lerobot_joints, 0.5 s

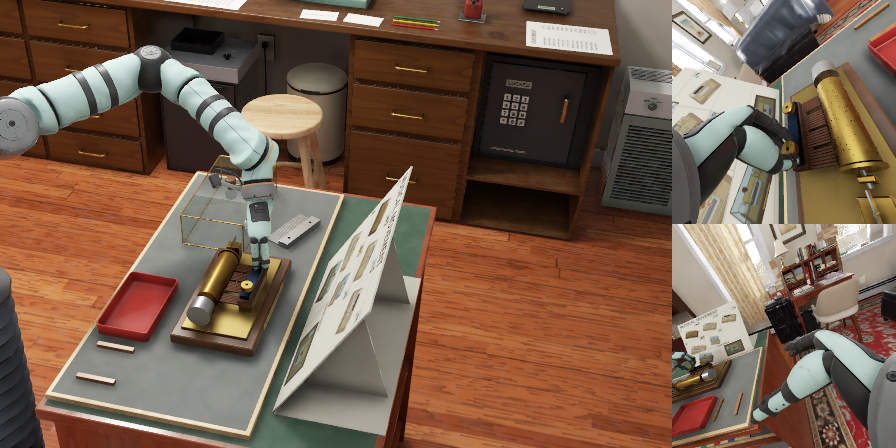R joints 14 54 2 136 -119 61 -125, 411 -135 1014, -5 91 -41, 99 1 -11, 81, tips 13 -10 103, 18 89 104, 3 90 105. L joints 47 98 -52 92 138 -51 -33, 489 464 900, 0 0 -100, -76 65 0, 15, tips 11 -26 104, 18 -53 106, 3 -53 105. Torso joints 209. Base. Camera 1328 -485 1894, -46 67 -58, 80 59 4
{"right_j1.pos": 14.3, "right_j2.pos": 54.5, "right_j3.pos": 2.0, "right_j4.pos": 136.0, "right_j5.pos": -119.3, "right_j6.pos": 61.0, "right_j7.pos": -124.9, "right_grip.pos": 100, "right_thumb_x.pos": 12.6, "right_thumb_y.pos": -10.3, "right_thumb_z.pos": 103.3, "right_index_x.pos": 17.8, "right_index_y.pos": 89.0, "right_index_z.pos": 104.3, "right_middle_x.pos": 3.4, "right_middle_y.pos": 89.6, "right_middle_z.pos": 105.3, "left_j1.pos": 47.0, "left_j2.pos": 97.6, "left_j3.pos": -52.4, "left_j4.pos": 92.5, "left_j5.pos": 137.9, "left_j6.pos": -51.1, "left_j7.pos": -32.6, "left_grip.pos": 19, "left_thumb_x.pos": 11.3, "left_thumb_y.pos": -25.5, "left_thumb_z.pos": 104.5, "left_index_x.pos": 18.1, "left_index_y.pos": -53.4, "left_index_z.pos": 105.5, "left_middle_x.pos": 3.2, "left_middle_y.pos": -53.0, "left_middle_z.pos": 105.3, "t1.pos": 208.7, "forward.pos": 0.0, "left.pos": 0.0, "turn_left.pos": 0.0}

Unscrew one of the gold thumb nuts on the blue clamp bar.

{"right_j1.pos": 14.4, "right_j2.pos": 54.5, "right_j3.pos": 1.9, "right_j4.pos": 136.1, "right_j5.pos": -119.4, "right_j6.pos": 61.0, "right_j7.pos": -124.8, "right_grip.pos": 100, "right_thumb_x.pos": 12.6, "right_thumb_y.pos": -10.3, "right_thumb_z.pos": 103.3, "right_index_x.pos": 17.8, "right_index_y.pos": 89.0, "right_index_z.pos": 104.3, "right_middle_x.pos": 3.4, "right_middle_y.pos": 89.6, "right_middle_z.pos": 105.3, "left_j1.pos": 51.8, "left_j2.pos": 101.5, "left_j3.pos": -58.4, "left_j4.pos": 111.8, "left_j5.pos": 76.4, "left_j6.pos": -50.5, "left_j7.pos": 68.5, "left_grip.pos": 0, "left_thumb_x.pos": 15.5, "left_thumb_y.pos": -42.3, "left_thumb_z.pos": 99.6, "left_index_x.pos": 17.1, "left_index_y.pos": -42.1, "left_index_z.pos": 101.5, "left_middle_x.pos": 3.2, "left_middle_y.pos": -47.5, "left_middle_z.pos": 103.3, "t1.pos": 208.6, "forward.pos": 0.0, "left.pos": 0.0, "turn_left.pos": 0.0}
